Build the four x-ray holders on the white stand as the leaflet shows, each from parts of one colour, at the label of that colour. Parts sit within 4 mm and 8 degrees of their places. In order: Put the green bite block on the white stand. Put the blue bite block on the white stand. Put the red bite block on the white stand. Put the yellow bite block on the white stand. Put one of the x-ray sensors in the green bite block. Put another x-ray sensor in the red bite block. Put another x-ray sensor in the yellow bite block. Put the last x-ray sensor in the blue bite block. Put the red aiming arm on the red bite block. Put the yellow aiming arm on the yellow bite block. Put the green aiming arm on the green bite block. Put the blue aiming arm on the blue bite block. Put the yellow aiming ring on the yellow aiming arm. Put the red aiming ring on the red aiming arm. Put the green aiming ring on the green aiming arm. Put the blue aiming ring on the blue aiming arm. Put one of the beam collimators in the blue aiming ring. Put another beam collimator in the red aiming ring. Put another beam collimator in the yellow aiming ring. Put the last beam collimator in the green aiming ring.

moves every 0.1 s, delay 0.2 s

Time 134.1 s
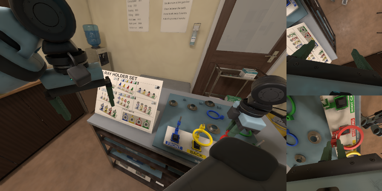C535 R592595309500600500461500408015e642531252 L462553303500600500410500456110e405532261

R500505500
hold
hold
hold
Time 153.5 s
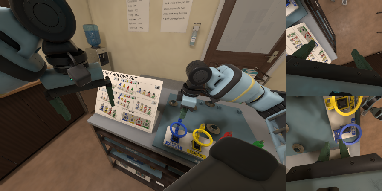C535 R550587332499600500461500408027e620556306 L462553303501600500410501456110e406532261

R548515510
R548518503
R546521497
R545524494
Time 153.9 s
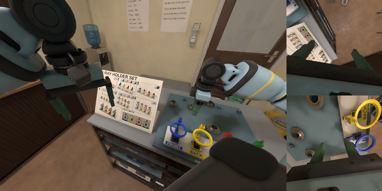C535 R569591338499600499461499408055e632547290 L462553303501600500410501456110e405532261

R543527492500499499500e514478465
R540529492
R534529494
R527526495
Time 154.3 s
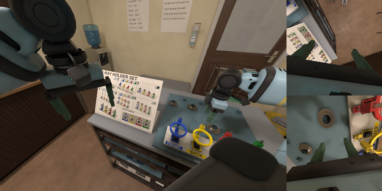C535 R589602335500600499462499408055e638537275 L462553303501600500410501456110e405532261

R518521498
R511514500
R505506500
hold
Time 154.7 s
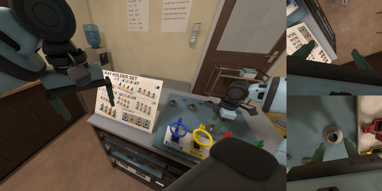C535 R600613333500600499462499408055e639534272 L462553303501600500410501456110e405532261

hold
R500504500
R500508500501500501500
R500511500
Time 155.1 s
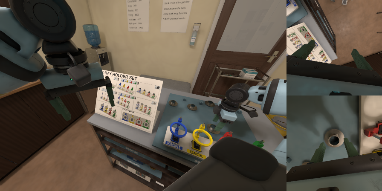C535 R601614333501600499462499408055e639534272 L462553303500600500410500456110e405532261

R500511500500500500500
R500510500
R499508500
hold
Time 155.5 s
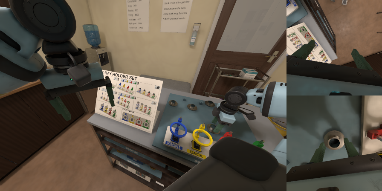C535 R601619333500600499462499408055e639535273 L462553303500600500410500456110e405532261

R500501500
R500500500500500500476
hold
hold
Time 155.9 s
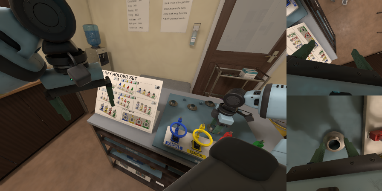C535 R601620333500600499462500408055e639535273 L462553303500600500410500456110e405532261

hold
hold
R500500500500500500491
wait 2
R499488500500499500500
R497474501500496500500
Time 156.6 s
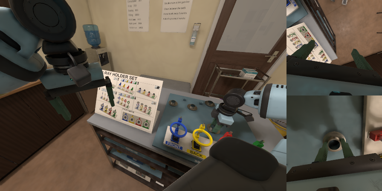C535 R601620333500600499462500408038e639535273 L462553303500600500410500456110e405532261

R489463502500491500500
R479457503500487501500
R469459503500484501500
R461465502499481501500
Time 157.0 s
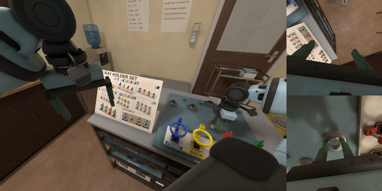C535 R597608334500600500471500404038e639534272 L462553303500600500410500456110e405532261

R457471499499478501500
R454474497499476501500
R452477493499476501500
R452481489499475501500
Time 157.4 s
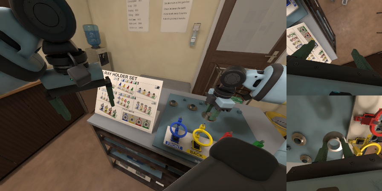C535 R579592334499600499501499400038e635542284 L462553303500600500410500456110e405532261

R452484484499475501500
R453488479499477501500e470520538
R454492475499479501500
R457497473499482501500e469512531
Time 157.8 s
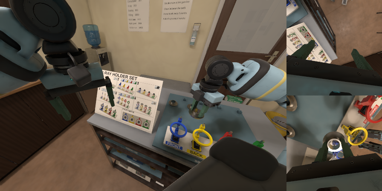C535 R558584328498600497538498408038e624553301 L462553303500600500410500456110e405532261

R469510479499487500500e478507520
R481521486500493500500e490506508
R492524493500497501500
R498520498
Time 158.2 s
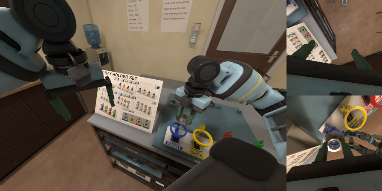C535 R542586318499600495559497420038e614558311 L462553303500600500410500456110e406532261

R500511500
hold
R500500500
hold
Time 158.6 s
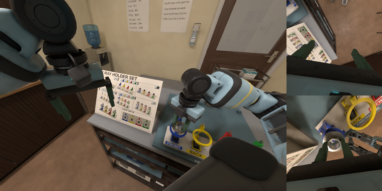C535 R540593317498600495561497421038e615559310 L461553303500600500410500456110e405532261

hold
R500502500
R500504500
R500505500
R500505500
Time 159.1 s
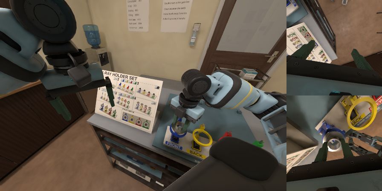C535 R540594317498600495561497421038e615560310 L461553303500600500410500456110e405532261

R500504500
R501502501501500499500
R501502502503500499500
R500502501506500498500
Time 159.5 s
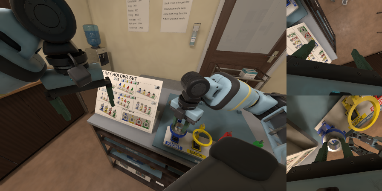C535 R541596317499600496561498421038e615560310 L461553303500600500410500456110e405532261

R499503500506500497500
R499503500506500498500
R500503499504500499500
R500501499502500499500
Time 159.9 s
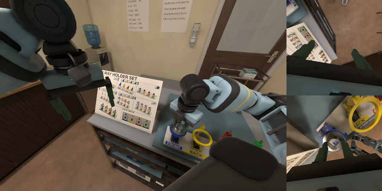C535 R540597318502600505561503421038e614561310 L461553303500600500410500456110e405532261

R500500500
hold
hold
R500500500500500500511
hold
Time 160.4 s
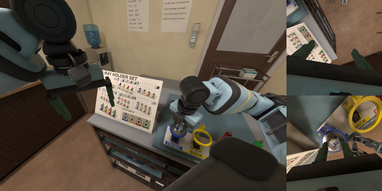C535 R540598318503600506561503421038e614561311 L461553303500600500410500456110e405532261

hold
hold
R500495500
R500482500
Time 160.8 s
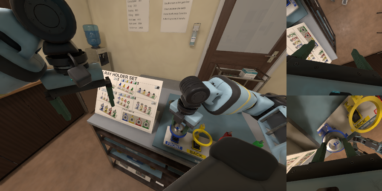C535 R540598318503600506561504421049e614561311 L461553303500600500410500456110e405532261

R506474504
R517475514
R528482523499500500506
R536492529
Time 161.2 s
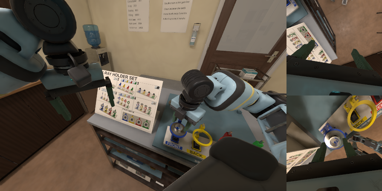C535 R542589319503600507561504421049e615558310 L461553303501600500410501456110e406532261

R539501532499500500500
R540504533499500500500
R540506533499500500500
R541507534
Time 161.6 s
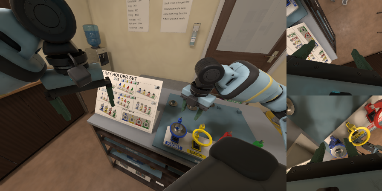C535 R558587332502600505561502421055e626552299 L461553303500600500410501456110e405532261

R540509533499500500500
R540510533
R539511533500500501500
R539512533499500501500
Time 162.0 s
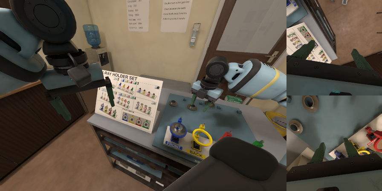C535 R577590347502600502561501421055e630549293 L461553303501600500410501456110e405532261

R540513533
R539514533
R537516532500500500500
R537518532
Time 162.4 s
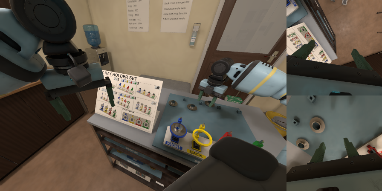C535 R595595361501600501561500421055e630550294 L461553303500600500410501456110e405532261

R537519533499500500500
R537521533e482512521
R534522531
R530521528
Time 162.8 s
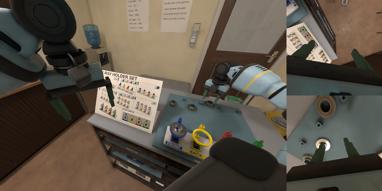C535 R612603375500600499561499421055e624556301 L461553303500600500410501456110e405532261

R524520522
R517516517
R510511511
R503505506
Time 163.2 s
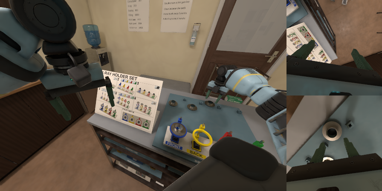C535 R625612385501600499561499421055e614559311 L461553303500600500410500456110e405532261

hold
R499500501500500500500
R499500500
hold
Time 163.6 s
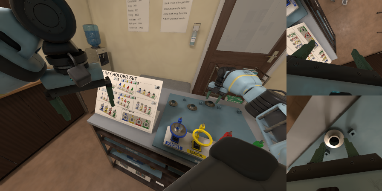C535 R627614388501600499561499421055e612560313 L461553303500600500410500456110e405532261

hold
R500504500
R499508499
R499510499
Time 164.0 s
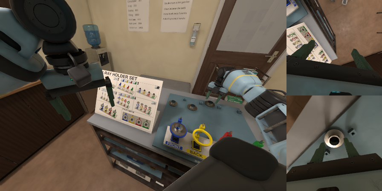C535 R627614388501600499561499421055e612560312 L461553303500600500410500456110e405532261

R500511500
R500510500
R500507500
R500504500
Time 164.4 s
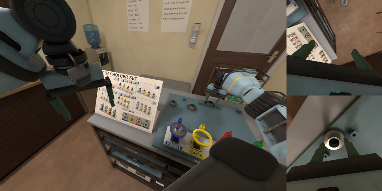C535 R627619387501600499561499421055e612562312 L461553303500600500410500456110e405532261

R500502500
hold
R500500500500500500476
hold
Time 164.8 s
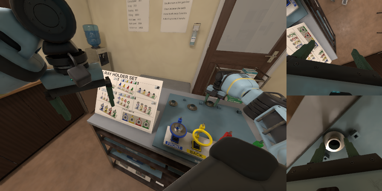C535 R627620387501600499561499421055e611562312 L461553303500600500410500456110e405532261

hold
hold
hold
R500500500500500500492
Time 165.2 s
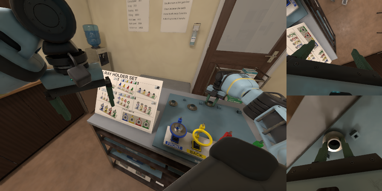C535 R627620387501600499561499421038e611562312 L461553303500600500410500456110e405532261

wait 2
R500484500
R500471500
R500478500
R500493500
hold
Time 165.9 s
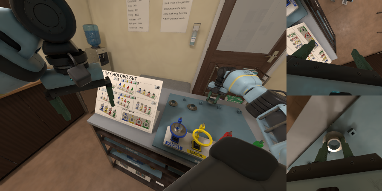C535 R627612387501600499561499421038e612559312 L461553303500600500410500456110e405532261

hold
B500501499
B499505492
B497513479
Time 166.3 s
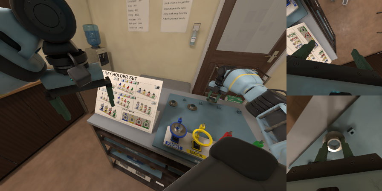C535 R627612387501600499561499421038e612559312 L461553303500600500410500456110e405532261

B496520467
B495524462
B496522466
B497515477
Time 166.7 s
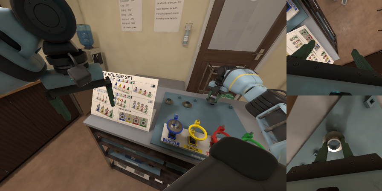C535 R627612387501600499561499421038e612559312 L461553303500600500410500456110e405532261

R500502502
hold
hold
hold
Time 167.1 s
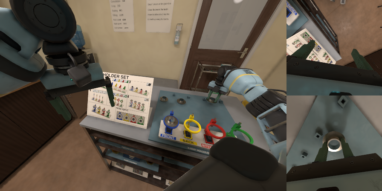C535 R627612387501600499561499421038e612559312 L461553303500600500410500456110e405532261

hold
hold
hold
R500499499
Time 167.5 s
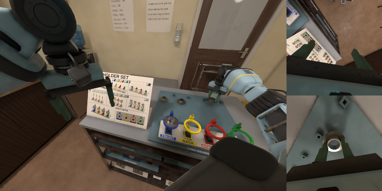C535 R627612387501600499561499421038e612559312 L462553303500600500410501456110e406532261

R495491492500498500500
R490482483500496500500
R485475474500493501500
R481472466500490501500
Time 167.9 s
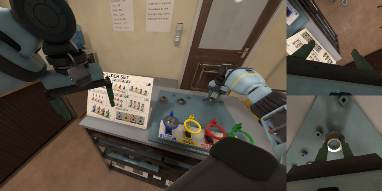C535 R624608384502600499563499423038e618558307 L461553303501600500410500456110e405532261

R478472462499488501500
R476474459499487501500
R475478458499485501500
R475479458498483502500
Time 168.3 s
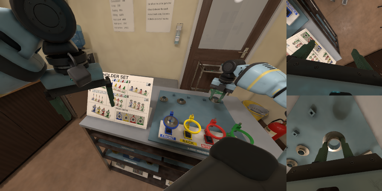C535 R615597368501600500576499435038e630550293 L461553303501600500410500456110e405532261

R475481458498482502500
R475483457499482501500
R474485456499482501500e510485474
R474487456498482502500e508490477
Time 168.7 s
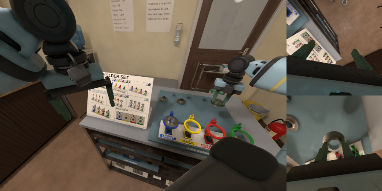C535 R604589350500600499590499457038e636540281 L461553303500600500410500456110e405532261

R474489456498482502500e506492480
R473490455499482501500
R473493455499484501500
R475498457499486501500
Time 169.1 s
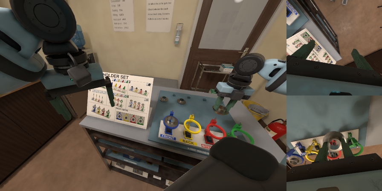C535 R592584330499600497598500483038e639536271 L461553303500600500410500456110e405532261

R481508467499489501500
R487518479499493501500
R494522490
R498519497
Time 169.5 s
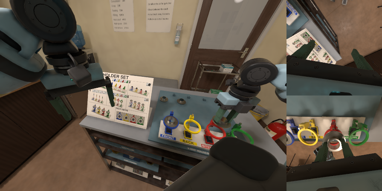C535 R583587316499600496600501499038e640534266 L461553303500600500410500456110e405532261

R500510499
hold
hold
R500500501
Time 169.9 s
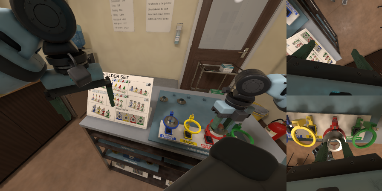C535 R583592314499600496600501500038e640533265 L461553303500600500410500456110e405532261

hold
R500502500
R500503499
R500505499
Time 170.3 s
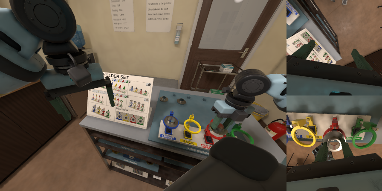C535 R583593315499600496600501500038e640533265 L461553303500600500410500456110e405532261

R500505500
R501505501499500499500
R500506501
R500504501501500500500
